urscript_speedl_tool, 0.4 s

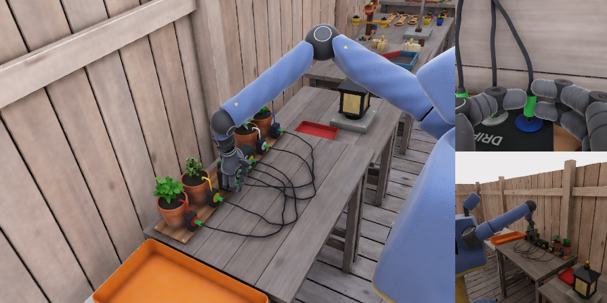R -67 1012 1182, 14 98 13, -55 19 -81, 5, tips 0 -16 158, 15 9 160, -15 14 160. Base. Camera 1913, -7 58 81, 99 12 0

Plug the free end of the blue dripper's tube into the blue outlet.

speedl(in_tool([-0.006, 0.002, -0.002, 0.00, 0.00, 0.00]), a=5)
rq_move(255)
set_thumb([0.000, 0.014, -0.014])
set_index([0.000, -0.012, -0.009])
set_middle([0.000, -0.015, -0.010])
set_base([0.000, 0.000, 0.000])
